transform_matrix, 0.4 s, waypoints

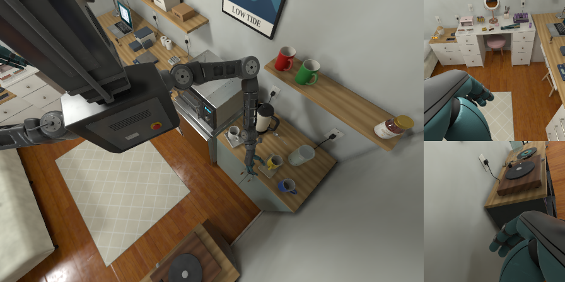R -423 -468 1073, -76 -37 -54, -31 93 -20, 60, tips 15 9 124, 24 84 125, 6 85 125, -10 40 66. L 363 297 1565, 5 -44 -90, -81 -54 22, 96, tips 15 12 123, 21 -106 124, 4 -106 125, -13 -107 122. Base. Camera -496 -136 2000, 37 -16 -92, -47 -88 -3
right matrix: -0.574 -0.314 -0.757 -0.423 -0.017 0.928 -0.372 -0.468 0.819 -0.200 -0.538 1.073; gripper: 0.060; thumb: 0.015 0.009 0.124; index: 0.024 0.084 0.125; middle: 0.006 0.085 0.125; ring: -0.010 0.040 0.066
left matrix: 0.584 -0.810 0.050 0.363 -0.714 -0.542 -0.443 0.297 0.385 0.223 -0.895 1.565; gripper: 0.096; thumb: 0.015 0.012 0.123; index: 0.021 -0.106 0.124; middle: 0.004 -0.106 0.125; ring: -0.013 -0.107 0.122
base: 0.000 0.000 0.000

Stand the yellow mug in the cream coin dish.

done
